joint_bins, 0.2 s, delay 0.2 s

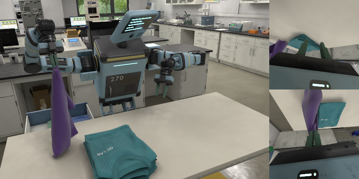R joints 156 77 -81 104 104 -110 19, 412 -444 1240, 41 7 -91, -21 98 -2, 4. L joints 116 58 -85 138 75 -64 35, 422 131 991, 36 -44 -82, 76 65 -1, 40. Torso joints 410. Base. Camera 1495 -445 1516, -87 33 -37, 37 93 -3

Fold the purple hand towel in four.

122 124 129 146 139 134 158 6 128 128 128 129 128 128 128 93 128 128 128 128
